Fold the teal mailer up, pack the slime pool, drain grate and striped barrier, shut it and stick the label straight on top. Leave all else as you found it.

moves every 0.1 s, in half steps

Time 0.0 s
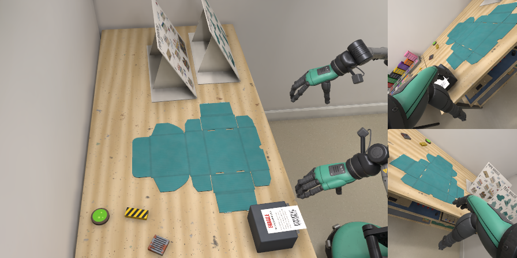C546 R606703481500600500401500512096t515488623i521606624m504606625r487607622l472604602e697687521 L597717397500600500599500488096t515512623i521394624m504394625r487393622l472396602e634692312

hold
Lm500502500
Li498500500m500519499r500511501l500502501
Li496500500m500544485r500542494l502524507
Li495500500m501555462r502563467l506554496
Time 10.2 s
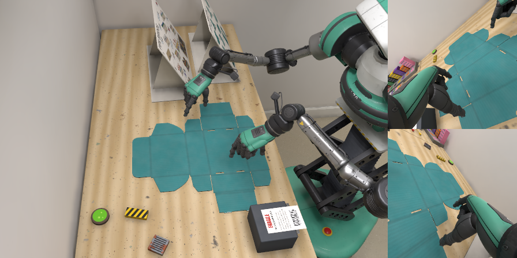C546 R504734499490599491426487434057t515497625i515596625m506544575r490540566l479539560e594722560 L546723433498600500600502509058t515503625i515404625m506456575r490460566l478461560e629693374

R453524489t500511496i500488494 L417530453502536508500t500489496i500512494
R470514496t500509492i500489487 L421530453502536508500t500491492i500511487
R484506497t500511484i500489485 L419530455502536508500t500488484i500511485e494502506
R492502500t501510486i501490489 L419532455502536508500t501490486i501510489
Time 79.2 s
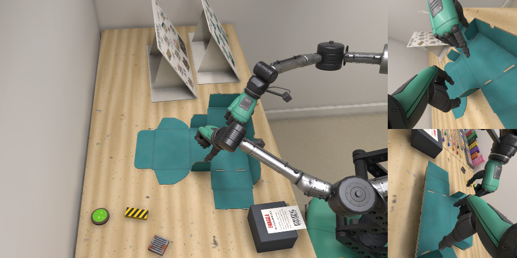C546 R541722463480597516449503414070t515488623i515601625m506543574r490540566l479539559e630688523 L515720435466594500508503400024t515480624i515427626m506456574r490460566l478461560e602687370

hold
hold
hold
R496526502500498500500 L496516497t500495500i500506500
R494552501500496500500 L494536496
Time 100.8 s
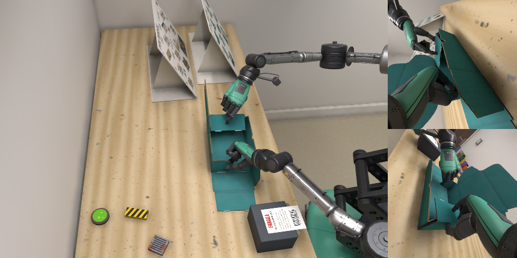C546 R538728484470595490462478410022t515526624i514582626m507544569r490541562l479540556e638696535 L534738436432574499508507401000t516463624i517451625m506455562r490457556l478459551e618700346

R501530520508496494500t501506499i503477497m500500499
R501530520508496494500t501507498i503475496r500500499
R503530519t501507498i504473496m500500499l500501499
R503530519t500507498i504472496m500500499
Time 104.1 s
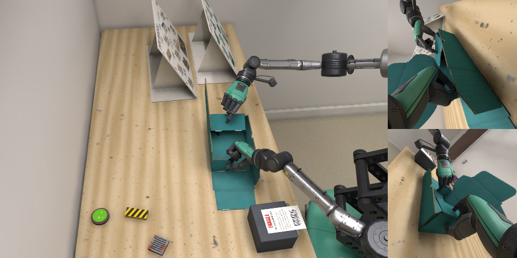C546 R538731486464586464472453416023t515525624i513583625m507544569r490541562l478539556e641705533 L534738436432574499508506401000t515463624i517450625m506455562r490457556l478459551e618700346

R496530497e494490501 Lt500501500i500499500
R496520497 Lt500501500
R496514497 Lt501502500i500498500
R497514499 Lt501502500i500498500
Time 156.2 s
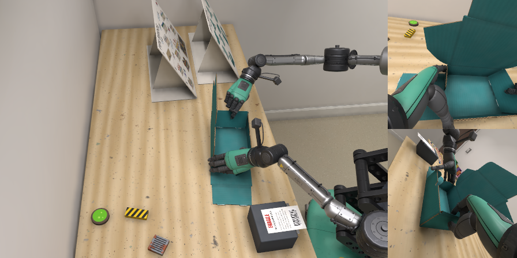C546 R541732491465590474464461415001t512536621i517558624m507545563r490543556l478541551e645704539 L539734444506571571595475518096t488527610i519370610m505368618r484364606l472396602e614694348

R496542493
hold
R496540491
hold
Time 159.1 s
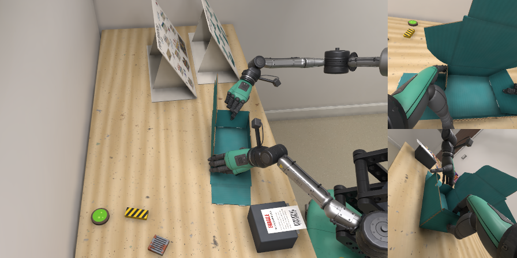C546 R541733491463587468466455417007t512529624i516558624m507545564r489543557l478541551e646706539 L539734444506571571595475517096t487526609i520370611m505369618r484364606l472396602e614694348

Rt504530488i505473487
Rt504532487i505473486r500500499
Rt505532486i505472485m500501499l500500499
hold
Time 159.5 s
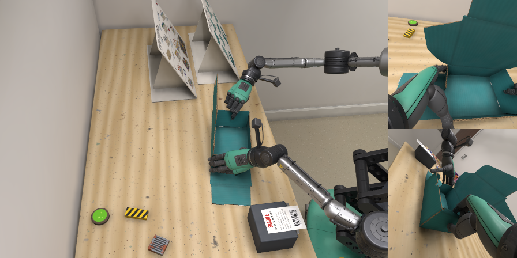C546 R541733491463587468466455417003t511532623i517556624m507545564r490543557l478541552e646706539 L539734444506571571595475517096t487526609i520370611m505369618r484364606l472396602e614694348

R495504498
R495512498504500498500t505531487m500500499r500501499
R494520496505500497500
R496522496504500496500
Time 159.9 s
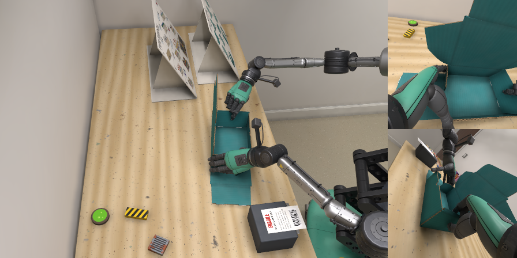C546 R541734491464588470465457417003t511533623i517556624m507545563r490543556l478541551e646706539 L539734444506571571595475517096t487526609i520370611m505369618r484364606l472396602e614694348

R496524496
R496524496501500497500
R496524496
hold
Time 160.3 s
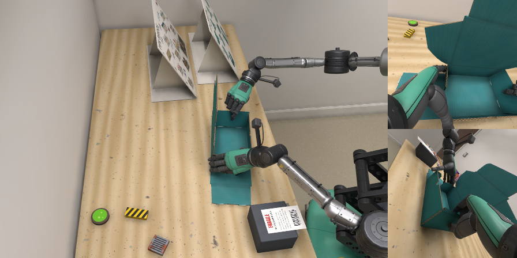C546 R541734491464588470465458417002t510534622i517556624m507545563r490543556l478541551e646706539 L539734444506571571595475517096t487526610i520370611m505369618r484364606l472396602e614694348

Rt505529488
R493524495503500496500t504526489i505474486
R492528493515502490500t503523491i504477489
R492534493528504484500t503520493i504480491
R491536491533506481500t507518494i503483493
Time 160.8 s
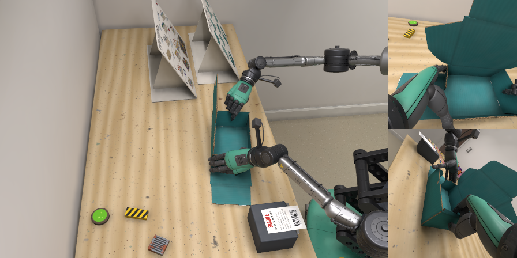C546 R541735491467592479461467414001t510534622i516555623m507545561r490543556l478541551e644703539 L539734444506571571595475517096t487526610i520370611m505369618r484364606l472396602e614694348

R492536493531506482500t507516495i503486494e477470489
R493536495520504486500t506515496e484480490
Rt506514496i502488495
Rt506514496i501489495
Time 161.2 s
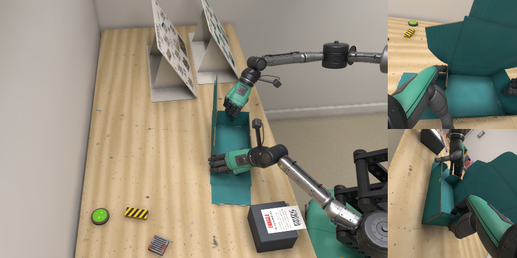C546 R541735490473596493457481412001t510533622i518553623m507545560r490543556l478541551e641698538 L539734444506571571595475517096t487526610i520370611m505369618r484364606l472396602e614694348

Rt506514496i500490496
R495532498499498498500t506512497i501492497
R497524499487496504500t505509498i500494498
R498514501474494511500t505508499i500496499
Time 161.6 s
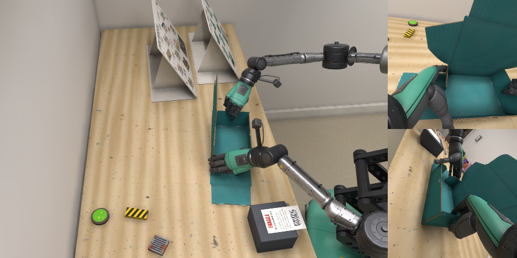C546 R541735490470595486459475412002t510532623i517554623m507546561r490543556l478541551e642699538 L539734444506571571595475517096t487526610i520370611m505369618r484364606l472396602e614694348

R499504503466492512500t505507499i500497499
R497496504465492515500t505507499i500497499
R496496500477494512500t505506499i500497499
hold
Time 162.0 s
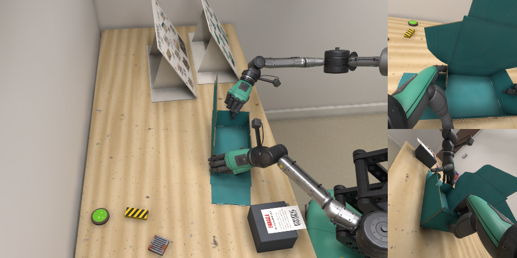C546 R541734491463587468466456417005t511531624i516555624m507545563r490543556l478541551e646706539 L539734444506571570595475517096t486526609i520370611m505369618r484364606l472396602e614694348

Rt504506499i501497499
hold
Rt503509498i501494498m500500501r500499501l501500501
Rt504520493i502484493m500499502r500499502
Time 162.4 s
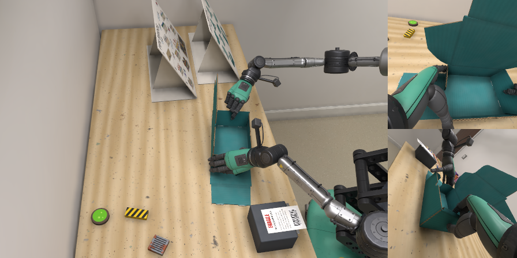C546 R541733491463587468466455417005t512531624i517555624m507545563r490543556l478541551e646706539 L539734444506571571595475517096t486526609i520370611m505369618r484364606l472396602e614694348

Rt506531487i505474486
Rt506532486i505474485m499500500r500501500
Rt507533486i506473485r500501499l500500499
Rt507532486m500501499
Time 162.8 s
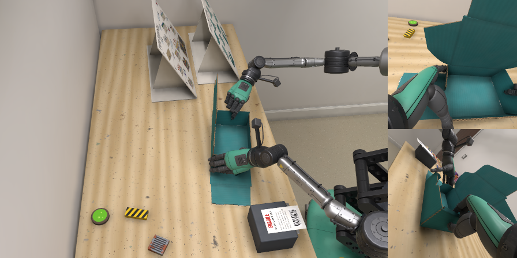C546 R541734491463587468466456417001t511533623i517553623m506545564r490543557l478541551e646706539 L539734444506571571595475517096t486526609i519370611m505369618r484364606l472396602e614694348

Rr500500499
R496510496501500497500m500500499
R496518496504502496500
R495522494
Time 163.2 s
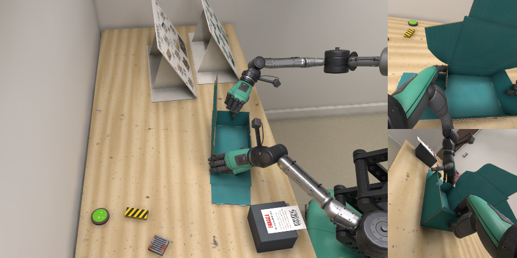C546 R541735491464588470465458417000t510534623i517553624m506545563r490543556l478541551e646706539 L539734444506571570595475517096t486526609i519370611m505369618r484364606l472396602e614694348

R495524494
hold
R495524494501498497500
hold
hold
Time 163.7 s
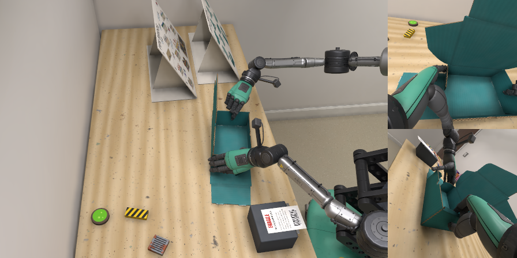C546 R541735491464588470465458416000t510534623i517553624m506545563r490543556l478541551e646706539 L539734444506571571595475517096t486526609i519370611m505369618r484364606l472396602e614694348

R494528492513502491500t507527489i505475487
R493534490528506484500t506523491i504479489r500500499
R493536490533506481500t507521492i504482491
R491538491530506480500t507519494i503485493
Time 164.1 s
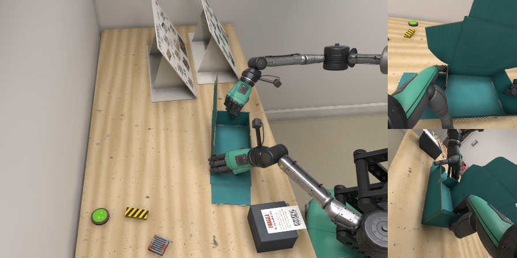C546 R541735491470595487459475412000t510535622i517551623m506545560r490543556l478541551e643701539 L539734444506571571595475517096t486526610i519370611m505369618r484364606l472396602e614694348

R492538493520504486500t506517495i502487494
R494536496509502491500t506516495i502488495
R495536498i502489495
Rt506516495i502490495
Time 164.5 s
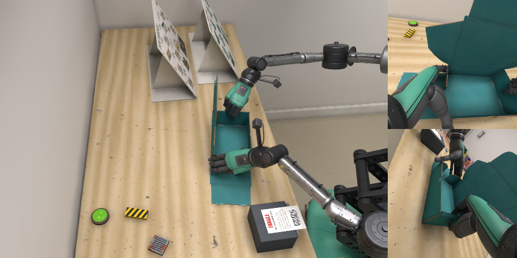C546 R541735490473596493457481412000t510534623i517551623m506545560r490543556l478541551e641699538 L539734444506571571595475517096t485526609i520370611m505369618r484364606l472396602e614694348

R495534498498498496500t506513496i501492496
R497528499487496502500t506511498i501494498
R498518501477494507500t506509498i501497499 Lt507506501i500506504m499501501
R499510503470492512500t505509498i500498500e520528504 Lt510508502i500506504
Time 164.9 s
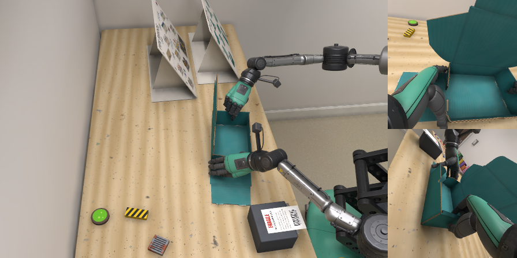C546 R541735490469593482461470413002t510531624i517551623m506546561r490543556l478541551e643701539 L538737443505571570596477516096t476520607i519374614m504370619r484364606l472396602e615695347

R499506503470492512500t506509498i500499500 Lt510508502
R500514500479496508500t505508499 Lt509504502
R500526496492498502500t504507499i500498499 Lt510504501
R499528494510502493500
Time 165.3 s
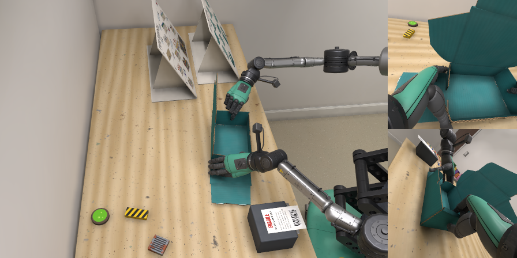C546 R541735491464589472464459416003t511531624i517552623m506546562r490543556l478541551e646705539 L538737443505571571596478515096t485527608i519375614m504370619r484364606l472396602e615695347

R497532490526506485500i500499499 Lt502502499
R497534490533508481500m500499502r500500501
R496536493532506479500
R497536495521504485500l500500501
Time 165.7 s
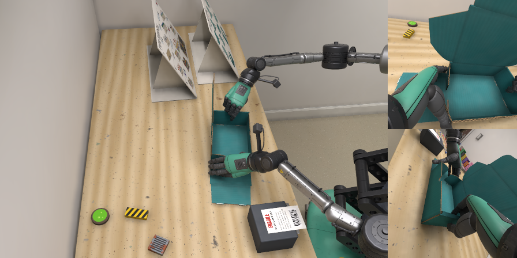C546 R541736490473596493457481411002t511532624i517552623m506545559r490543557l478541551e642699538 L538737443505571571596478515096t485528607i519374613m504370619r484364606l472396602e615695347

Ri500500501
Lt493495501
Rt505506499 Lt490494499
Ri500499499l501500500 Lt490495498
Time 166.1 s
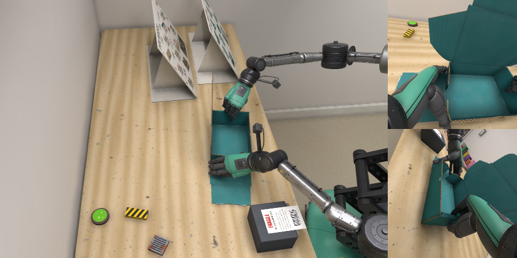C546 R540736490474596494457483412003t511531624i517553624m506545559r490543557l478541552e641698537 L538737443505570571596478516096t477520609i518374613m504370619r484364606l472396602e615695347

R500532500498500496500 Lt491497495
R503526501487496502500 Lt500502499
R504518503475494508500 Lt505505500
R504510503466492512500m500499505
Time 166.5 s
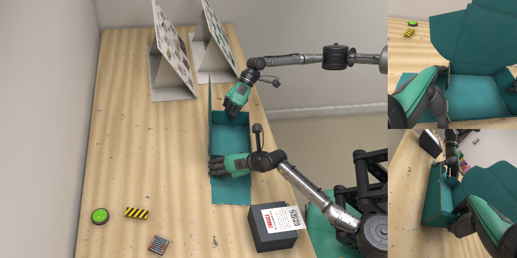C546 R541735490469594483460471413005t511530624i517553624m506546561r490543557l478541552e643700539 L538737443505570571596478516096t476522607i518374613m504370619r484364606l472396602e615695347

R504508503467492514500 Lt508506501
R503516501478494509500 Lt510505502
R501528497494498501500 Lt509505501
R500532496512502492500e492490497 Lt509504501
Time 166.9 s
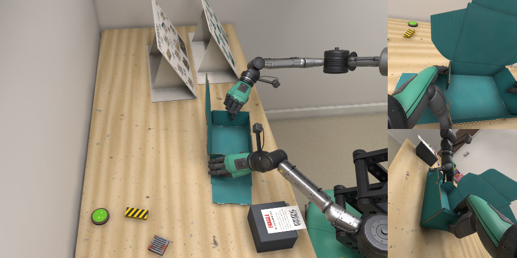C546 R541735491464589472464460416006t511529624i517554624m506546564r490543557l478541552e645705539 L538737443504571571596478516096t483527608i519374613m504370619r484364606l472396602e615695347

R499536494525506483500 Lt508502502
R496538493532508479500 Lt506499503
R496538493532508479500
R498538496521504485500
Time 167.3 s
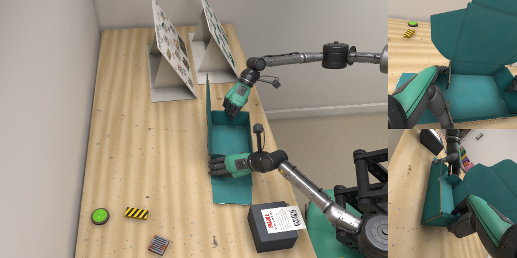C546 R540736490473596493457481412004t511530624i517553624m506545560r490543557l478541552e641698538 L539737443505571571596478515096t487526610i519374613m504370619r484364606l472396602e615695347

hold
hold
L499502507
L497502504
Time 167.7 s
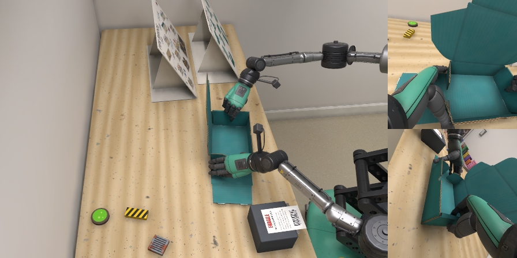C546 R540736490474596494457483411004t511530624i517553624m506545559r490543557l478541552e640697537 L539737443505571571596478515096t487526610i519374613m504370619r484364606l472396602e615695347

hold
hold
hold
Lt489497496i501494495m500487491r498491491
Li503495496
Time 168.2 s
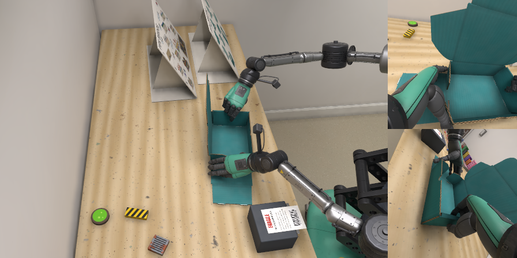C546 R540736490474596494457483411004t511530624i517553624m506545559r490543557l478541552e640697537 L539737443505570571596478515096t482525608i519373613m504363615r483359602l472396602e615695347

Lt489497496i504495496m500489493
Lt490496496i506495496m500495496
Li506495496m500496497
Lt500499501i506495496m500496497
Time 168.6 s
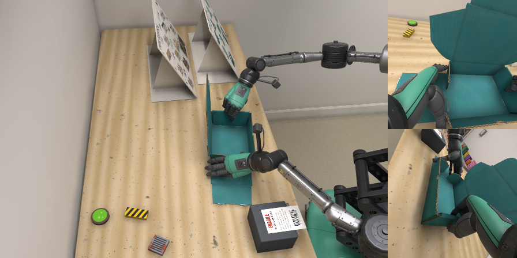C546 R540736490474596494457483411004t511530624i517553624m506545559r490543557l478541552e640697537 L539737443505570571596477515096t470520604i523370610m504354609r482355597l472396602e615695347

Lt506502503i503495495
Lt509504503i500495495
Lt511505503i495495495
Lt511504503i492495495
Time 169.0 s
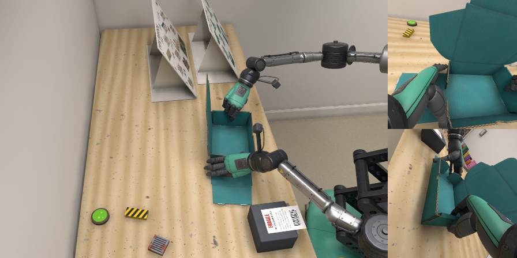C546 R540736490474596494457483411004t511530624i517553624m506545559r490543557l478541552e640697537 L539737443506570571596477515096t480524607i521367608m504352607r482355597l472396602e615695347

Lt511501504i496495495
Lt510500503i501495495
Lt507500503i503495495
Lt504501501i503495495
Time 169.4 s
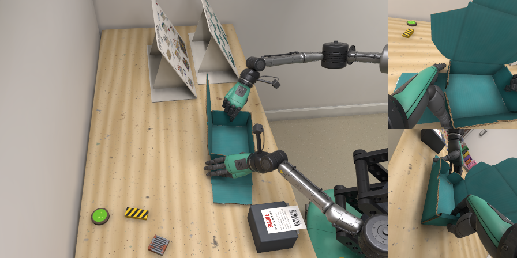C546 R540736490474596494457483411004t511530624i517553624m506545559r490543557l478541552e640697537 L539737443506570571596478514096t484526608i520362603m504352607r482355597l472396602e615695347

Lt499500500
Lt495499499i501496496
Lt492498498
Lt492497498
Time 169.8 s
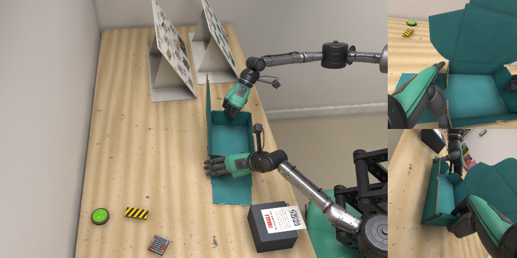C546 R540736490474596494457483411004t511530624i517553624m506545559r490543557l478541552e640697537 L539737443506570571596477514096t478522608i522358599m504352607r482355597l472396602e615695347

L495504503500500500500t494496498
L496504504500506500500t497498499
L496506506500510500500t501501500
L497504508499512498500t507503503
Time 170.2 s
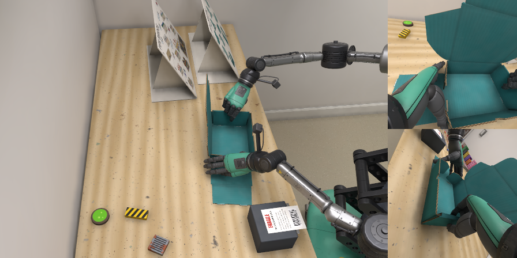C546 R540736490474596494457483411004t511530624i517553624m506545559r490543557l478541552e640697537 L539737444509570571597478510096t475520607i522357598m504352607r482355597l472396602e615695348

L496504509499514498500t511505503
L496504511500514500500t512504503
L496504511500512500500t512504503
Lt509502502
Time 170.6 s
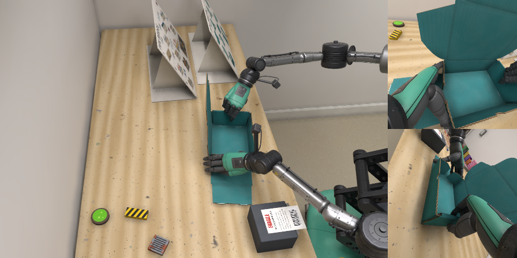C546 R540736490474596494457483411004t511530624i517553624m506545559r490543557l478541552e640697537 L539737445515570569598478501096t484524610i521356597m504352607r482355597l472396602e614695349

Lt504501501i502501501
Lt500501500i503502502
Lt497500499i504502503
Rt505511497i501496498r500499501l500500501 Lt495499498i505502503
